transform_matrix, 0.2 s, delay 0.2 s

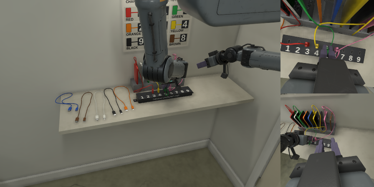R 364 -175 1004, 76 27 -59, 34 -94 0, 26. L 432 0 851, 50 0 -87, 0 -100 0, 7. Base. Camera -553 434 1514, 80 -23 -56, -27 -96 1
right matrix: 0.556 0.339 0.759 0.364 0.203 -0.941 0.271 -0.175 0.806 0.004 -0.592 1.004; gripper: 0.026
left matrix: 0.867 -0.002 0.499 0.432 -0.002 -1.000 0.000 0.000 0.499 -0.001 -0.867 0.851; gripper: 0.007
base: 0.000 0.000 0.000

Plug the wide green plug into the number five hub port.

right matrix: 0.556 0.339 0.759 0.364 0.203 -0.941 0.272 -0.174 0.806 0.003 -0.592 1.004
left matrix: 0.867 -0.002 0.499 0.435 -0.002 -1.000 -0.001 0.000 0.499 0.000 -0.867 0.847; gripper: 0.000
